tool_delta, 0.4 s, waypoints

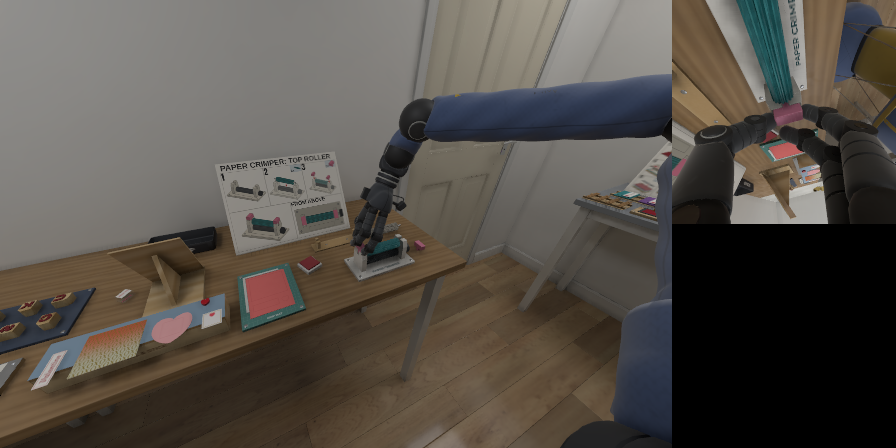R 63 380 523, -38 89 -26, 16 -21 -96, 14, tips 0 -20 174, 15 30 178, -15 5 171. Base. Head -15 31. Camera 474, 0 52 86, 100 0 0

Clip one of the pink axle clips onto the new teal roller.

R504499508500500500486t500521491i500473492m500500500 B500500500
